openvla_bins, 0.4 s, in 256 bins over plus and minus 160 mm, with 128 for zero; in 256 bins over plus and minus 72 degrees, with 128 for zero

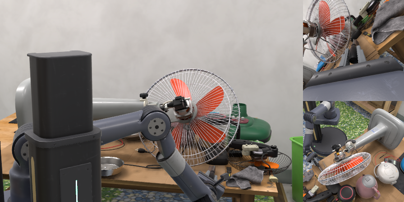R 230 290 1663, 23 -21 95, 84 54 -9, 23. Camera 683, 1 -98 -22

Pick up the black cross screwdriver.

130 124 127 128 128 128 1
